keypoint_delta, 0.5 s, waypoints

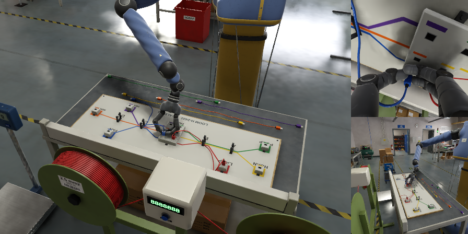R -65 1128 1205, -27 83 -50, 96 23 -15, 0, tips 0 -14 161, 15 -3 155, -15 15 162. Base. Camera 1184, 0 64 76, 100 0 0

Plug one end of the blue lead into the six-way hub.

R500503500498500500498500500t500521485i500495496m500478489 B500500501
